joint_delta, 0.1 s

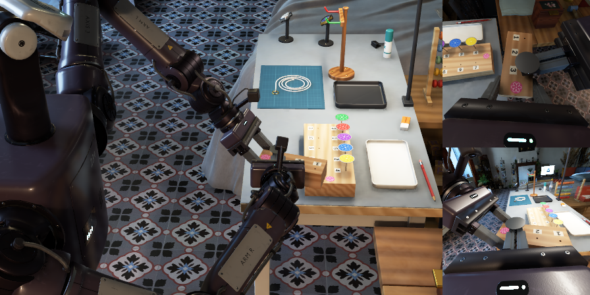R joints 58 -6 -70 71 -30 4 -130, 451 362 167, 0 98 -21, 100 0 0, 2. L joints 15 133 -48 135 0 1 -73, 431 383 139, 67 -17 -72, -25 -97 0, 60. Torso joints 652. Camera 468 -921 1014, -9 84 -54, 100 9 -4

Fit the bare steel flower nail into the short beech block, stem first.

R505501503506496496506499 L502501497501504499498490
